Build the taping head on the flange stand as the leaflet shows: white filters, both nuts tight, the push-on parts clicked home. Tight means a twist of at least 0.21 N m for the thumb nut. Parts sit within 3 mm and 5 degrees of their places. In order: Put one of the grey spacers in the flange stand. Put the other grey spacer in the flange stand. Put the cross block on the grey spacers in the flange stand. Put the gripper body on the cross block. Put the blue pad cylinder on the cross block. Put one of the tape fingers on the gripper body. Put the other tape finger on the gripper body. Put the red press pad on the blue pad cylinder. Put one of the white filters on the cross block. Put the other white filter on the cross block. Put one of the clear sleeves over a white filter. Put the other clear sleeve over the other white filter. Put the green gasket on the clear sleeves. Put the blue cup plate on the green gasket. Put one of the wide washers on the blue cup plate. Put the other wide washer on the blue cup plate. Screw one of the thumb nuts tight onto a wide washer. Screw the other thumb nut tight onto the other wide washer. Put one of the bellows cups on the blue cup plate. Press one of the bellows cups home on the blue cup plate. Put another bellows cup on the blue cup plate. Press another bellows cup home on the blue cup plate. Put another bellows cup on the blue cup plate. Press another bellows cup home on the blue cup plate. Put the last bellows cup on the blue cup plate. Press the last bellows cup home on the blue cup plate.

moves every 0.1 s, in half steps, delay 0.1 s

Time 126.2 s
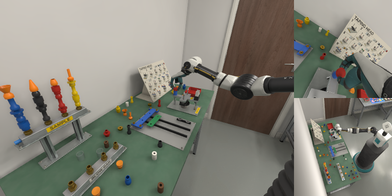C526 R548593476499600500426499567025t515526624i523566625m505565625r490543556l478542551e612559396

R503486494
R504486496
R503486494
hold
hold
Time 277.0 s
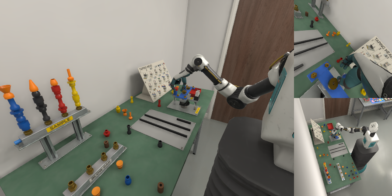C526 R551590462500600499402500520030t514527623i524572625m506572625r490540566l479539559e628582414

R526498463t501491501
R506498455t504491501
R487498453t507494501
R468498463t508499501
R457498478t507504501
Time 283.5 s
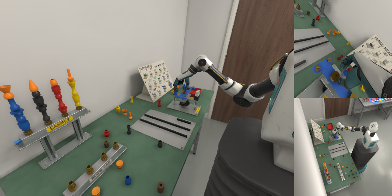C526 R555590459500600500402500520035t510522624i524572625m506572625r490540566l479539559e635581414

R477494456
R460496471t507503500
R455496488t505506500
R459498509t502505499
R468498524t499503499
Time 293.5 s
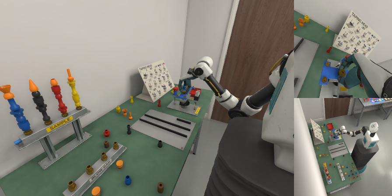C526 R558590455500600500439500579021t515529624i523562624m506566625r490543556l478541551e619595399

R502498501500524500500
R502498501500540500500
R501498498500534500500
R503498499501518498500
hold
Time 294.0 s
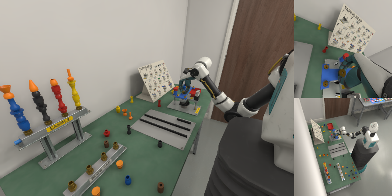C526 R558590455500600500455500589021t514529624i523562624m506566625r490543556l478541551e611596394

Rt510523493i498493498
R503498499
Rt505512497i499496499m500492497
Rt499500500i500499500m500499500
R502496501t500498500i500502500m500502500
Rt500496500i500504500m500504500
R504478502500500500500t501492500i500509500m500509500r500499502l500499501
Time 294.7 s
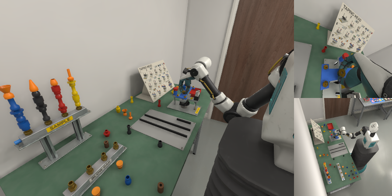C526 R558590456500600500456500590025t513526624i524564625m506567625r490543556l478541551e610596394

R505450509500496500500t501492500i499510500m500506500r500500504l501497503
R510442534502488501500t501495500i499507500r500499504l501498505
R519464569500476500500t501499500r500497504
R529488597500468500500r500498504
R537494610500464500500r500499505l500501503
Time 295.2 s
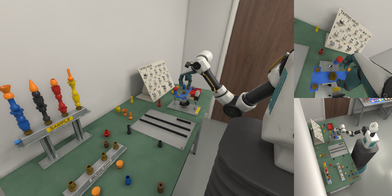C526 R561582466501600500446500584041t515519624i523574625m506574625r490540561l479539556e623586411

R538496613499464502500
R535496610501464503500l500500502
R531514604501466503500l500500501
R526544589501470503500l500500501
R522574572501476503500
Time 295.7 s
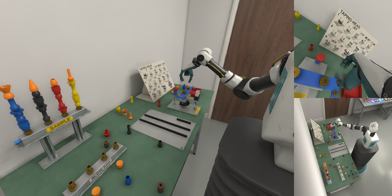C526 R569584493501600499423501564040t515519624i523574625m506574625r490540566l478540559e632571423

R517592553502482501500
R513594538502486501500l501499501
R508584527502490501500
R506562518502492501500
R502530505503496499500
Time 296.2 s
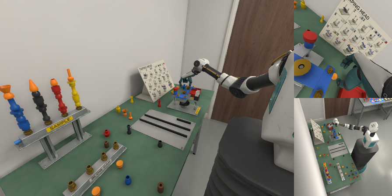C526 R573606505500600499416500554040t515519624i523574625m506574625r490540566l479539560e627572423

R500506500
hold
hold
R502520496
R503544497
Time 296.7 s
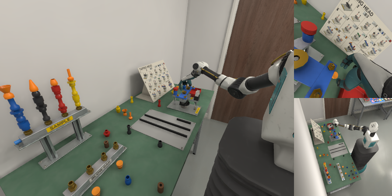C526 R573608506500600500415500553040t515519624i523574625m506574625r490540566l479539560e626572422

R503556497
R502548496
R502538496
R502528496
R500514496
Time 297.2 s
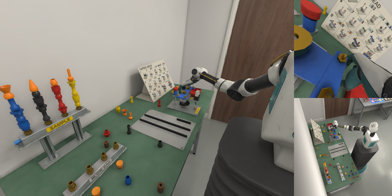C526 R574621506500600500415500553040t515519624i523574625m506574625r490540566l479539560e624575421

hold
hold
hold
R502496496
R502492496
R499474497
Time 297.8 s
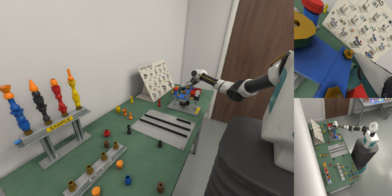C526 R574622506500600500415500553040t515519624i523574625m506574625r490540566l479539560e625575420

R498454499
R497444501
R498444499
R499450497
R500458496
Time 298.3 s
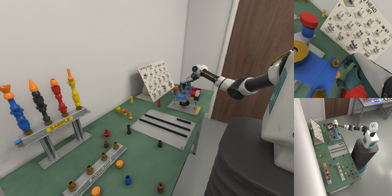C526 R573611506501600500415500553040t515519624i523574625m506574625r490540566l479539560e626573422

R500474496
hold
hold
hold
R502518496
R504542495
